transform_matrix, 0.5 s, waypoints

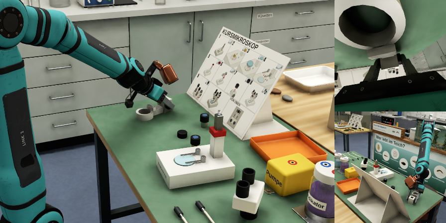R 674 58 28, 72 -8 -69, 11 99 0, 56. Camera -392 -940 685, 66 61 -43, 69 -73 1
matrix: -0.688 0.114 0.717 0.674 0.080 0.993 -0.081 0.058 -0.722 0.001 -0.692 0.028; gripper: 0.056

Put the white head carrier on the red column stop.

matrix: -0.679 0.231 0.697 0.621 0.159 0.973 -0.168 -0.048 -0.717 -0.004 -0.697 0.122; gripper: 0.046
